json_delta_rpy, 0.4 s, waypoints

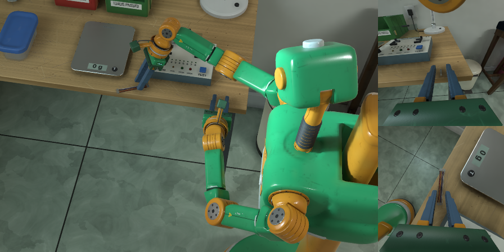R 517 -333 21, 37 17 -91, 41 -91 -1, 22. L 263 -309 23, -1 -94 -34, -100 1 0, 26. Camera 259 811 1434, 5 -58 -81, -99 -14 4

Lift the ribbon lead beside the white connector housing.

{"right": {"position": {"x": -1.2, "y": 0.6, "z": -10.6}}, "left": {"position": {"x": -0.3, "y": -2.9, "z": -11.8}}}
